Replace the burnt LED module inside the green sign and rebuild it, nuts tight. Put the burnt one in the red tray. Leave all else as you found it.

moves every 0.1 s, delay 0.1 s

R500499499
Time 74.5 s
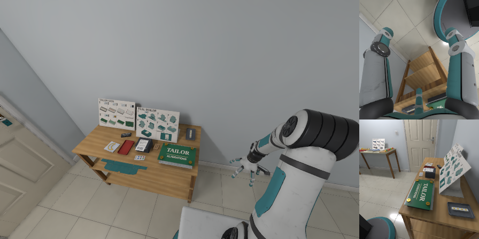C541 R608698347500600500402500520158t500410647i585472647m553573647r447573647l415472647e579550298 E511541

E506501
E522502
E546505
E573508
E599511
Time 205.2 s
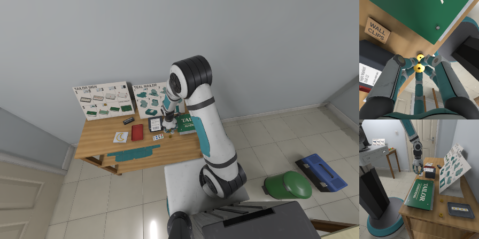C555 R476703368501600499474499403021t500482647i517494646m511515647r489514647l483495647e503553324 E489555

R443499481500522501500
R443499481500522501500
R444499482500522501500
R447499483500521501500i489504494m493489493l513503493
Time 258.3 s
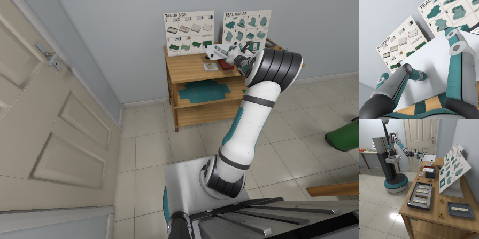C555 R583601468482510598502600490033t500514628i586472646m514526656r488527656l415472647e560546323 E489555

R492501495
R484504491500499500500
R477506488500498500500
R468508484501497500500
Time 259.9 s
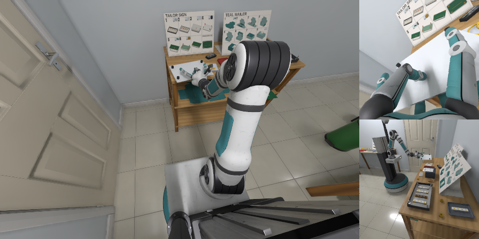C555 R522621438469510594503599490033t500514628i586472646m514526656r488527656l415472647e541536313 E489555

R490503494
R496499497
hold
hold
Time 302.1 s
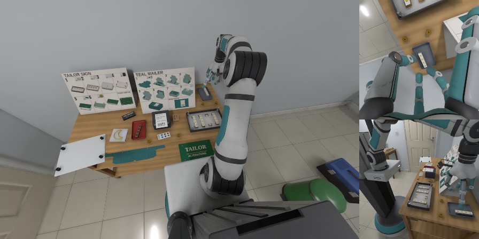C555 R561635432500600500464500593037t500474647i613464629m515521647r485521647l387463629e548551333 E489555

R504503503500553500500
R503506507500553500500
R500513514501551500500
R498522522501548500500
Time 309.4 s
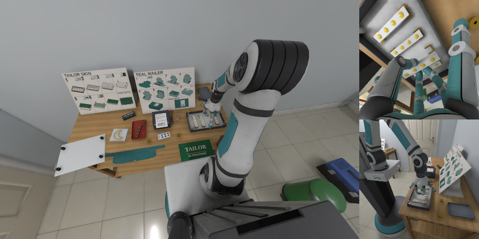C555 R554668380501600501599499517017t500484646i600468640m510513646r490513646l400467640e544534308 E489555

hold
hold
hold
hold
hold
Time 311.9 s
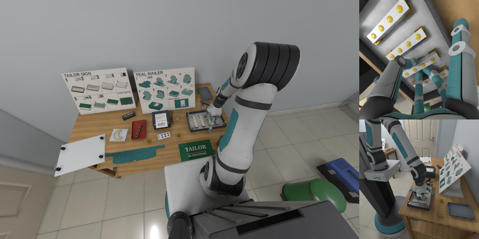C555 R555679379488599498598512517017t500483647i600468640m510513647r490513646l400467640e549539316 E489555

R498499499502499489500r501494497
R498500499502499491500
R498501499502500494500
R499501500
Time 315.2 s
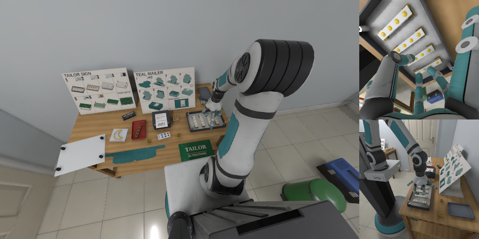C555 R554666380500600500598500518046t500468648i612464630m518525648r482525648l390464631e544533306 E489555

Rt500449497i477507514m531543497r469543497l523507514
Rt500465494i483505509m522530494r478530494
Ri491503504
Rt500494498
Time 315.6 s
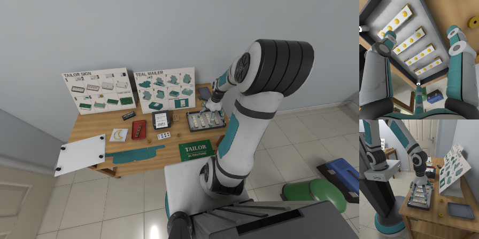C555 R554666380500600500598500518157t500413648i588471646m551570648r449570648l412471646e544533306 E489555

hold
hold
R501495499t500505500i498501500m499499499r501499500l502501500
R501489499t500508500i495502500m497496499r503496500l505502500
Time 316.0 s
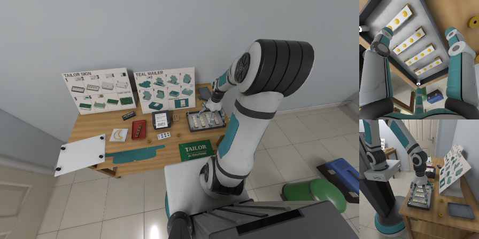C555 R554666379500600500598500518158t500411647i585472647m552572647r447572647l415472647e544533306 E489555

R501482499t500510500i492502500m495494500r505493500l508503500
R500478499t500510500i491503500m495493500r506492500l509503500
R500481499t500508500i490503500m494492500r506492499l510503500
R500487500t500506500i490503500m494491500r506492500l510503500
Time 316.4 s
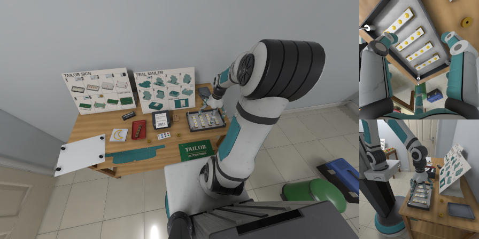C555 R554658380500600500598500518141t500423647i576475647m547565647r453564647l424475647e543532302 E489555

R501493500t500504500i490503500m494491500r506492500l510503500
Rt500504500i490503500m494491500r506491500l511503500
Rt500506500i489504500m494491500r506491500l511504500
Rt500507500i489504500m493491500r506491500l511504500
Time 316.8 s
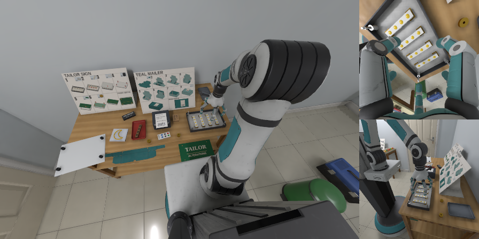C555 R554656380500600500598500518120t500429647i563479647m539554647r461554647l437479647e543531300 E489555

Rt500508500i489504500m493491500r507491500l511504500
Rt500508500i489503500m493491500r507491500l511503500
Rt500508500i489503500m493491500r507491500l511503500
Rt500508500i489503500m493491500r507491500l511503500
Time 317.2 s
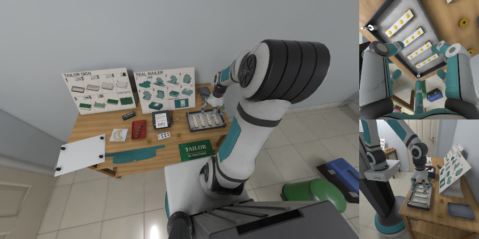C555 R554656380500600500598500518096t500439647i550484647m531543647r469543647l450484647e543531300 E489555

Rt500509500i489504500m493491500r507491500l511504500 B499502500
Rt500510500i489504500m493490500r507491500l511504500 B497507500
Rt500510500i489504500m493490500r507490500l511504500 B494513500
Rt500510500i489504500m493490500r507490500l511504500 B492518500
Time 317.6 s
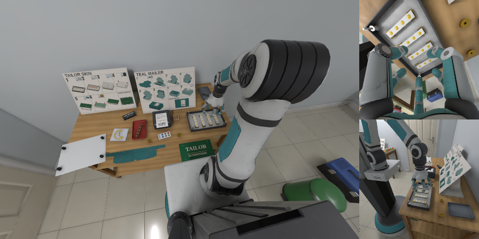C555 R554656379500600500598500518070t500451647i537488647m523532647r477532647l463488647e543531300 E489555

Rt500511500i489504500m493490500r507490500l511504500 B490522500
Rt500511499i494502499m496495499r504495499l506502499 B488527500
Rt500511499i494502499m496495499r504495499l506502499 B486531500
Rt500511500i495501500r503496500l504501500 B484535500
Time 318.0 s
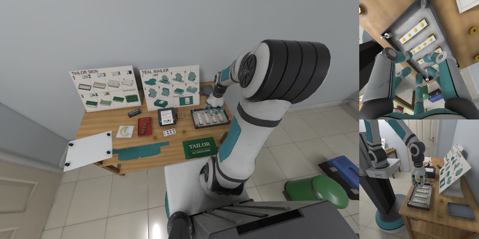C555 R554656379500600500598500518045t500464647i526492647m516522647r484523647l474492647e544531301 E489555

Rt500511500m498497500r502497500 B482539500
Rt500502499i495502498m497495498r503495498l505501498 B481543501
Rt500501500i499500500m500499500r500499500l501500500 B479547501
B478549500
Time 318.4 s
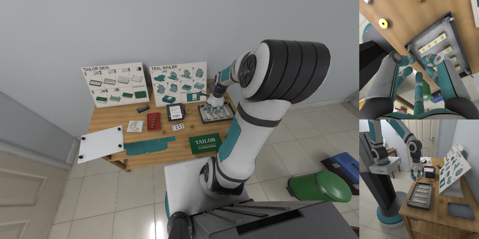C555 R554656380500600500598500518032t500474646i521493646m513518646r487518646l478493646e545531301 E489555

Rt500505499i496501499m498498499r502497499l503501499 B477551500
Rt500501500i501500500m500501500r500501500l500500501 B476554500
Rt500501500i499500500m499499500r501499500l501501500 B475556500
Rt500500501i502499501m501502501r499502501l498500501 B474557500
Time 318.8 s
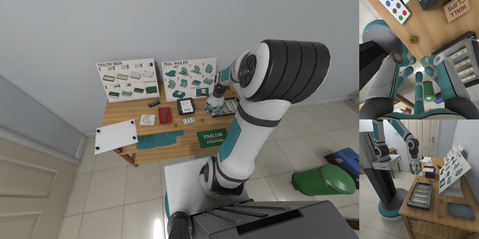C555 R554656380500600500598500518030t500476646i521493646m513518646r487518646l479493647e543531300 E489555

Rm501501501 B474557500
Rt500501500 B474557500
Ri501500500 B474558501
B474558501
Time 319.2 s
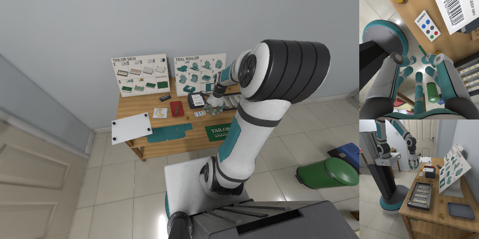C555 R554656380500600500598500518031t500476647i522493647m514519647r486519647l478493647e546531302 E489555

B475556500
B476555500
B476553500
B477551500
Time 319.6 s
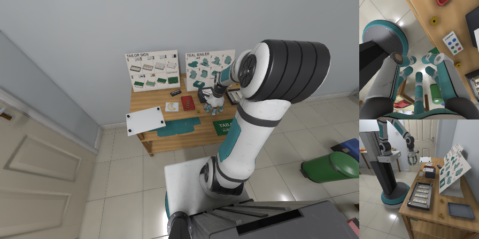C555 R555656380500600500598500518031t500476647i522493647m514519647r486519647l478493647e543531300 E489555

B478548500
B480546500
B481542500
B483538501
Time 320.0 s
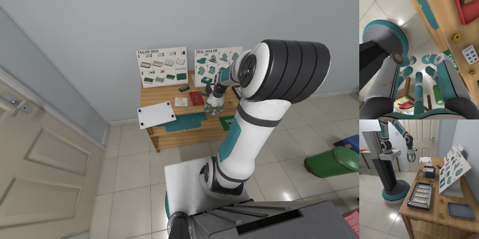C555 R555656380500600500598500518031t500476647i522493647m514519647r486519647l478493647e545531302 E489555

B484534501
B486531500
B488526500
B491521500
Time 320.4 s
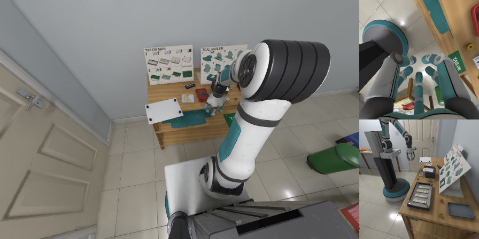C555 R555656380500600500598500518031t500476647i522493647m514519647r486519647l478493647e544531300 E489555

B493517500
B495512500
B497507500
hold
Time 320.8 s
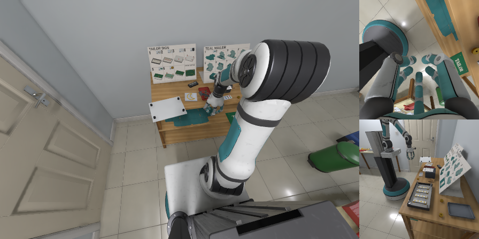C555 R555656380500600500598500518031t500476647i522493647m514519647r486519647l478493647e544531300 E489555

hold
hold
hold
hold
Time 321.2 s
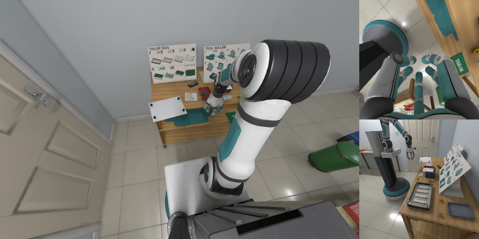C555 R554656380500600500598500518031t500476647i522493647m514519647r486519647l478493647e543531300 E489555

R495501502
R488503506
R476507512500501500500
R466510518
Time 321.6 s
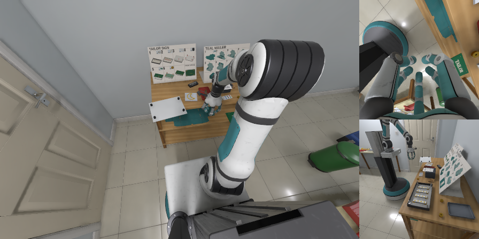C555 R551657382500600500598500518031t500476647i522493647m514519647r486519647l478493647e543531301 E489555

R459512522500501500500
R456513523
R455513524501502500500
R455513523
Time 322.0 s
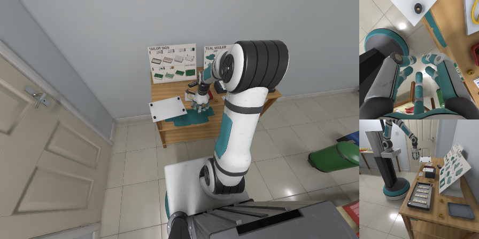C555 R533663391501600499599499516031t500476647i522493647m514519647r486519647l478493647e538535311 E489555

R458512522500501501500
R463510520500501501500
R473507514
R484504508
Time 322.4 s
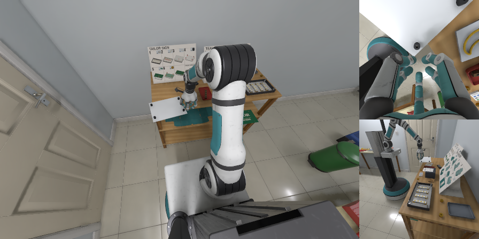C555 R514669401501600499599499514031t500476647i522493647m514519647r486519647l478493647e530543323 E489555

R494501503
R499500500
hold
hold
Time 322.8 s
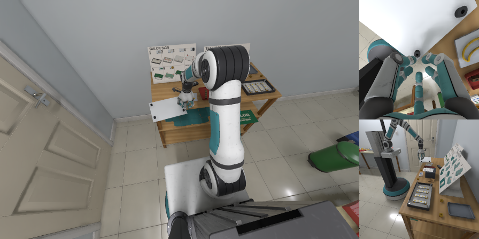C555 R512669402500600500599500514031t500476647i522493647m514519647r486519647l478493647e529544324 E489555

hold
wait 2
R496505500
R492512501
R492517501
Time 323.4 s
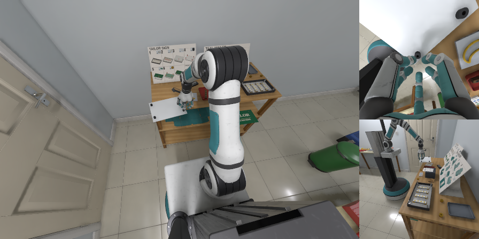C555 R510672403500600500599500514031t500476647i522493647m514519647r486519647l478493647e528545326 E489555

R495519500501500501500
R498517499
R499512499
R494506498
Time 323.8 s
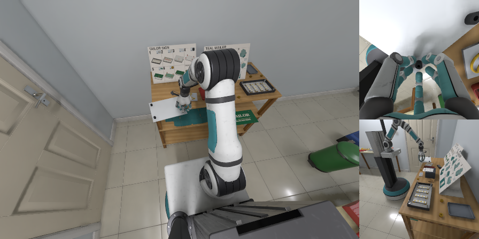C555 R508679403500600500599500514031t500476647i522493647m514519647r486519647l478493647e526548329 E489555

R488502497
R484500495
R482499495
R481499495
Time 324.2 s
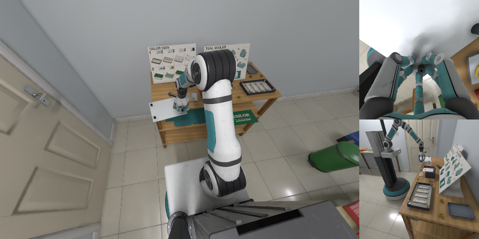C555 R502680402500600500599500514031t500476647i522493647m514519647r486519647l478493647e523548329 E489555

R481499495
R481499495
R483498496
R492497497
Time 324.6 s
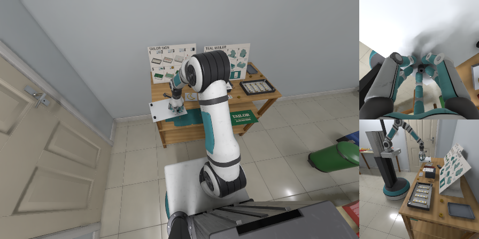C555 R494680400500600500599500514031t500476647i522493647m514519647r486519647l478493647e520549328 E489555

R501495499
R504488500
R504483501
R503484506
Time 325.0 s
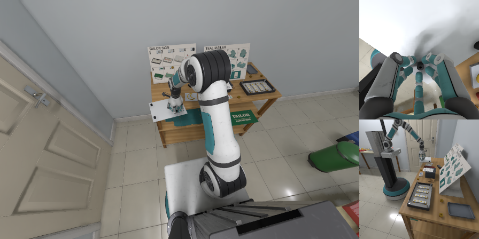C555 R494676400500600500599500514031t500476647i522493647m514519647r486519647l478493647e520547326 E489555

R504489515
R505495529
R507499543
R508500552
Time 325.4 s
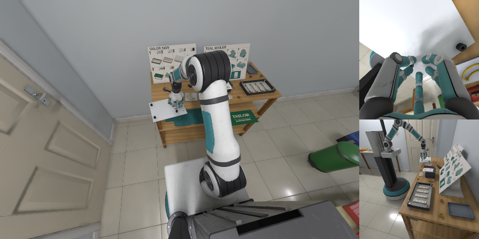C555 R495673412500600500599500514031t500476647i522493647m514519647r486519647l478493647e521552332 E489555

R508500555
R507500546
R506501533
R504506518
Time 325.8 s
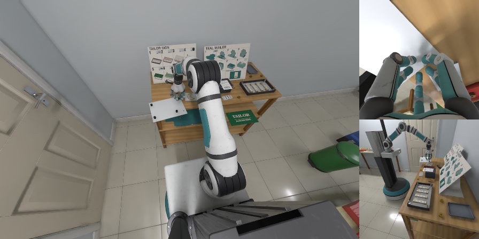C555 R498674432500600500599500514031t500476647i522493647m514519647r486519647l478493647e521565343 E489555

R502512507
R501513502
R500511499
R495506496
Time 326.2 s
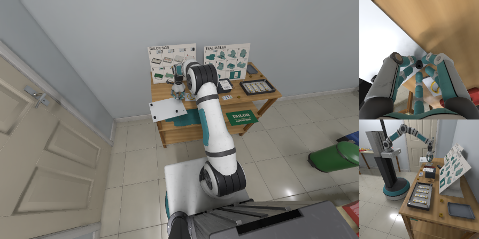C555 R498679434500600500599500514031t500476647i522493647m514519647r486519647l478493647e521569346 E489555

R488502493
R484499492
R483499491
R483499491
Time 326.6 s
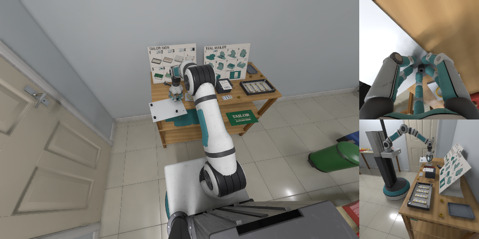C555 R492680431500600501599500514031t500476647i522493647m514519647r486519647l478493647e518568345 E489555

R482499491
R483499491
R485499491
R493497495
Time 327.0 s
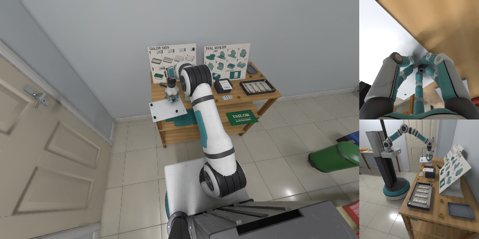C555 R484680428500600500599500514031t500476647i522493647m514519647r486519647l478493647e515568343 E489555

R501494500
R504487501
R502482500
R496484498
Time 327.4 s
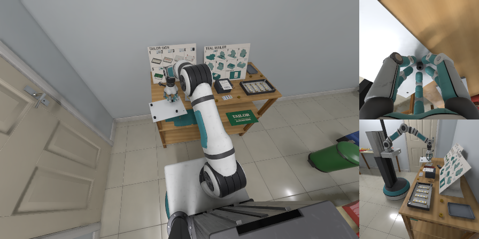C555 R484675428500600500599500514031t500476647i522493647m514519647r486519647l478493647e515566342 E489555

R487490496
R472495491
R458498487
R449500484
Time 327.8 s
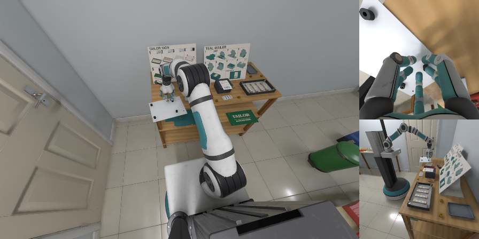C555 R472673425500600500599500514031t500476647i522493647m514519647r486519647l478493647e510566340 E489555

R445500483
R446500483
R453500486
R473499491
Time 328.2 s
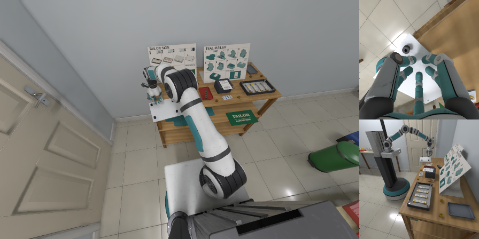C555 R452673419500600500599500514031t500476647i522493647m514519647r486519647l478493647e502569338 E489555

R492499496
hold
hold
R494500498
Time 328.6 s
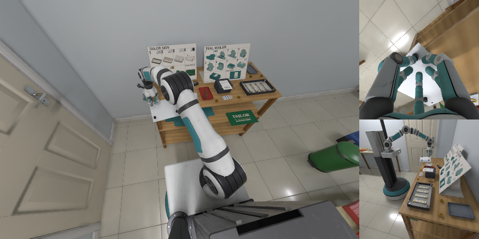C555 R447673417500600500599500514031t500476647i522493647m514519647r486519647l478493647e498571338 E489555

R488504496
R491511496
R498516498
R503512500
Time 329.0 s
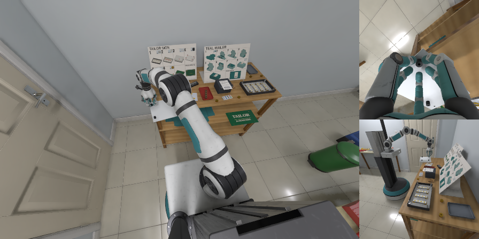C555 R444677416500600500599500514031t500476647i522493647m514519647r486519647l478493647e496574338 E489555

R506505500
R512501501
R518500503
R522499504
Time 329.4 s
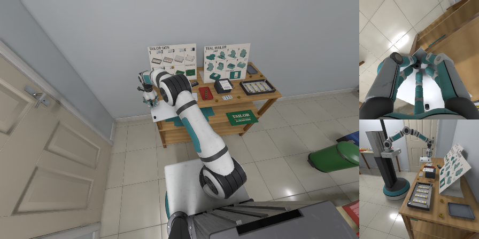C555 R448680417500600500599500514031t500476647i522493647m514519647r486519647l478493647e498574339 E489555

R521498504
R521498503
R520499503
R517498503
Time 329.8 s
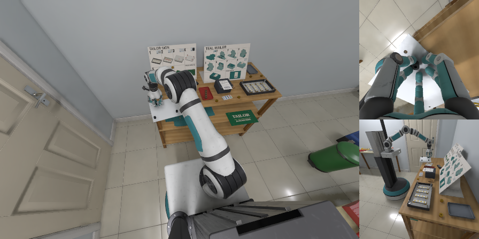C555 R457680419499600501599500514031t500476647i522493647m514519647r486519647l478493647e502571339 E489555

R512497501
R505494499
R499491499
R497485497
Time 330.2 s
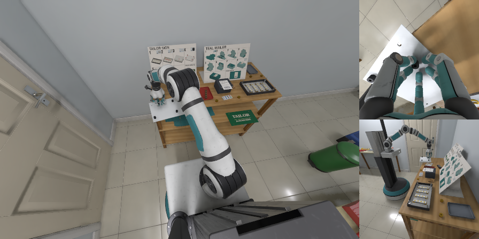C555 R459678419500600500599500514031t500476647i522493647m514519647r486519647l478493647e503569339 E489555

R498481494
R498486485
R497495473
R495499458
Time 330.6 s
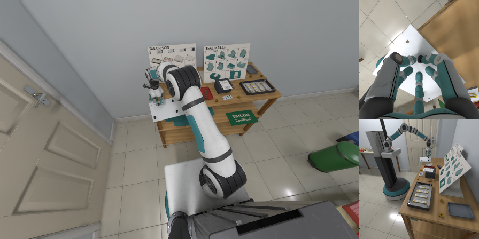C555 R457673413500600501599500514031t500476647i522493647m514519647r486519647l478493647e504563334 E489555

R494499447
R494499445
R495500450
R497502464
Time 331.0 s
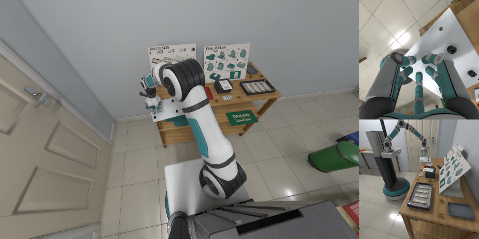C555 R454673391500600501599500514031t500476647i522493647m514519647r486519647l478493647e504551323 E489555

R499505478
R500511490
R501515497
R503512500
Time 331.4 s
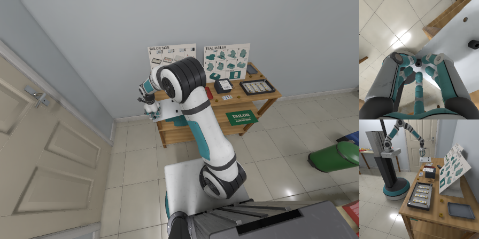C555 R454677385500600501599500514031t500476647i522493647m514519647r486519647l478493647e503550321 E489555

R506506502
R512501504
R517499507
R519498508
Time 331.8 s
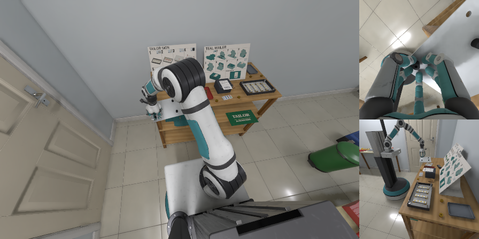C555 R458680387500600500599500514031t500476647i522493647m514519647r486519647l478493647e504551323 E489555

R520499508
R519499508
R518499507
R515498505
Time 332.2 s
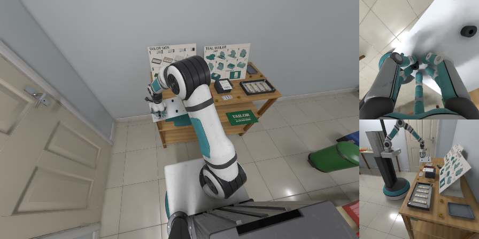C555 R465680391499600500599500514031t500476647i522493647m514519647r486519647l478493647e507551324 E489555

R510497503
R504494501
R499489498
R500482496
